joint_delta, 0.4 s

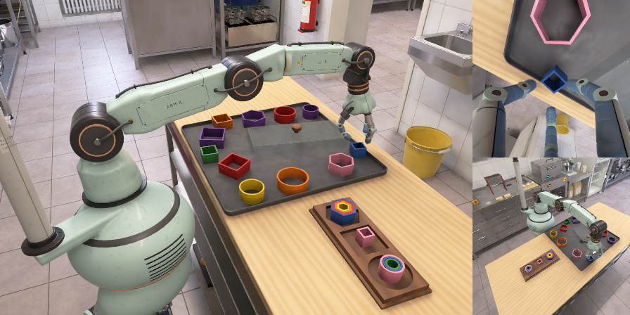R joints 117 76 23 2 75 -92, -380 -671 78, -16 -11 -98, 90 -43 -10, 56, tips 0 -36 147, 31 18 146, -31 18 147. Torso joints 272. Base. Camera -838 340 705, 58 -59 -56, -72 -70 -1

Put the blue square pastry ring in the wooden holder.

R499503512503479496500t500499500i500500500m500500499 B500500500
